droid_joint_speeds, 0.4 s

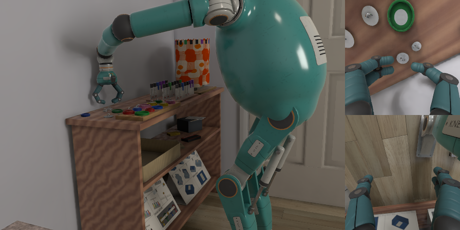R joints 12 6 -17 36 4 -24 -74, 108 -233 265, 0 1 -100, -3 100 1, 126, tips 0 -75 146, 12 74 147, -12 74 147. L joints 91 50 -76 67 -94 75 98, 606 231 747, 0 0 -100, 47 88 0, 32, tips 0 25 129, 12 -24 131, -12 -24 130. Torso joints 417. Base. Camera -443 1325 995, 53 -82 -20, -84 -54 -3

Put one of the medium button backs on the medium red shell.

[0.00, 0.00, 0.00, 0.00, 0.00, 0.00, 0.00, 0.00, 0.000, 0.000, 0.000, 0.000, 0.000, 0.000, 0.000, 0.000, 0.000, -0.02, -0.04, 0.00, -0.06, 0.00, -0.02, -0.04, 0.74, 0.000, 0.000, 0.000, 0.000, 0.000, 0.000, 0.000, 0.000, 0.000, 0.000, 0.000, 0.000, 0.000]
